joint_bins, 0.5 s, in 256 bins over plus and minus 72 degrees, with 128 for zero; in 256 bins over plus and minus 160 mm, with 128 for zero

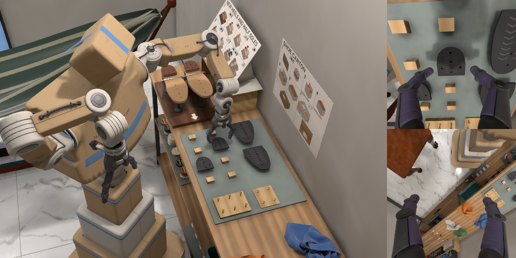R joints 160 30 -117 115 -77 58 77, 279 -238 500, 0 0 -100, 0 100 0, 126, tips 0 -74 146, 0 74 147. L joints 70 70 -104 103 -59 -14 -11, 281 446 67, 0 0 -100, 67 74 0, 76, tips 0 47 146, 0 -46 147. Torso joints 595. Base. Camera 898 -883 1619, -35 61 -72, 86 51 1

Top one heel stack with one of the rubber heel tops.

128 128 128 128 128 128 128 255 128 128 128 128 128 128 120 122 126 118 138 128 122 154 128 128 128 128 128 128 128 128 128 128
